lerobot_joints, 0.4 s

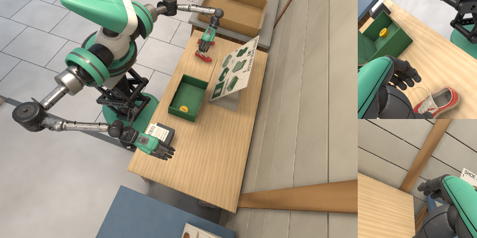R joints 48 98 -36 123 56 -27 54, 555 -330 1021, 48 20 -85, 87 0 49, 96, tips 15 -12 123, 21 106 124, 4 106 125, -13 107 122, -28 104 102. L joints 24 76 -2 84 113 -103 -90, 408 459 905, -1 0 -100, 4 100 0, 53, tips 15 -13 125, 21 -81 125, 4 -81 125, -12 -82 122, -28 -84 109. Torso joints 197. Base. Camera 678 -530 1840, -14 40 -91, 87 48 8
{"right_j1.pos": 48.0, "right_j2.pos": 97.5, "right_j3.pos": -36.4, "right_j4.pos": 122.8, "right_j5.pos": 56.4, "right_j6.pos": -26.8, "right_j7.pos": 54.3, "right_grip.pos": 100, "right_thumb_x.pos": 15.0, "right_thumb_y.pos": -12.1, "right_thumb_z.pos": 123.0, "right_index_x.pos": 21.1, "right_index_y.pos": 105.7, "right_index_z.pos": 124.2, "right_middle_x.pos": 4.0, "right_middle_y.pos": 106.4, "right_middle_z.pos": 125.3, "right_ring_x.pos": -12.5, "right_ring_y.pos": 106.7, "right_ring_z.pos": 121.6, "right_little_x.pos": -28.2, "right_little_y.pos": 104.4, "right_little_z.pos": 102.2, "left_j1.pos": 24.0, "left_j2.pos": 76.0, "left_j3.pos": -1.7, "left_j4.pos": 84.0, "left_j5.pos": 113.0, "left_j6.pos": -103.1, "left_j7.pos": -89.6, "left_grip.pos": 56, "left_thumb_x.pos": 14.9, "left_thumb_y.pos": -12.6, "left_thumb_z.pos": 124.6, "left_index_x.pos": 21.1, "left_index_y.pos": -80.9, "left_index_z.pos": 125.4, "left_middle_x.pos": 3.7, "left_middle_y.pos": -81.2, "left_middle_z.pos": 125.5, "left_ring_x.pos": -12.4, "left_ring_y.pos": -82.0, "left_ring_z.pos": 121.7, "left_little_x.pos": -27.6, "left_little_y.pos": -83.6, "left_little_z.pos": 109.4, "t1.pos": 197.2, "forward.pos": 0.0, "left.pos": 0.0, "turn_left.pos": 0.0}

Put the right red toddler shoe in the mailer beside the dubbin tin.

{"right_j1.pos": 48.0, "right_j2.pos": 97.4, "right_j3.pos": -36.5, "right_j4.pos": 122.7, "right_j5.pos": 56.3, "right_j6.pos": -26.8, "right_j7.pos": 54.3, "right_grip.pos": 100, "right_thumb_x.pos": 14.9, "right_thumb_y.pos": -12.0, "right_thumb_z.pos": 123.1, "right_index_x.pos": 21.1, "right_index_y.pos": 105.6, "right_index_z.pos": 124.3, "right_middle_x.pos": 3.9, "right_middle_y.pos": 106.3, "right_middle_z.pos": 125.3, "right_ring_x.pos": -12.6, "right_ring_y.pos": 106.7, "right_ring_z.pos": 121.6, "right_little_x.pos": -28.2, "right_little_y.pos": 104.3, "right_little_z.pos": 102.2, "left_j1.pos": 21.5, "left_j2.pos": 74.3, "left_j3.pos": -4.2, "left_j4.pos": 83.4, "left_j5.pos": 110.9, "left_j6.pos": -100.3, "left_j7.pos": -93.8, "left_grip.pos": 56, "left_thumb_x.pos": 15.1, "left_thumb_y.pos": -12.4, "left_thumb_z.pos": 124.6, "left_index_x.pos": 21.1, "left_index_y.pos": -80.9, "left_index_z.pos": 125.4, "left_middle_x.pos": 3.7, "left_middle_y.pos": -81.2, "left_middle_z.pos": 125.5, "left_ring_x.pos": -12.4, "left_ring_y.pos": -81.5, "left_ring_z.pos": 121.7, "left_little_x.pos": -27.3, "left_little_y.pos": -84.0, "left_little_z.pos": 108.9, "t1.pos": 197.8, "forward.pos": 0.0, "left.pos": 0.0, "turn_left.pos": 0.0}
